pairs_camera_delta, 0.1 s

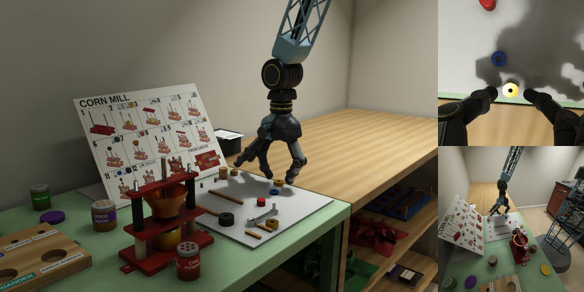R 168 78 1111, 1 96 28, -74 -18 64, 42, tips 0 -34 175, 30 125 157, 0 31 178, -30 125 157. Camera 431, -1 -96 -28

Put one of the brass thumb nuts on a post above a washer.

position x=+0 y=+13 z=+3 rotation rx=+0.1 ry=+0.0 rz=+0.0 grip=+1 thumb thumb_x=+0 thumb_y=+0 thumb_z=+0 index index_x=+0 index_y=+0 index_z=+0 middle middle_x=+0 middle_y=+0 middle_z=+0 ring ring_x=+0 ring_y=+0 ring_z=+0
